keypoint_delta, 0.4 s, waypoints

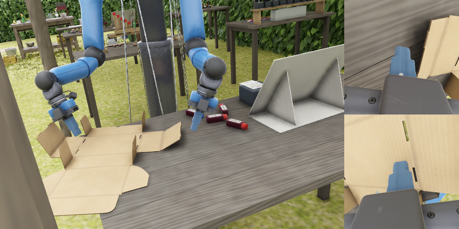R -418 476 1048, 37 91 -18, -92 39 10, 0. L 29 476 998, -40 91 -10, -92 -39 10, 0. Base. Camera 536, -4 39 92, 99 11 0

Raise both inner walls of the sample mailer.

R460451499481508498480505498 L435495507473492526548519522 B500500500
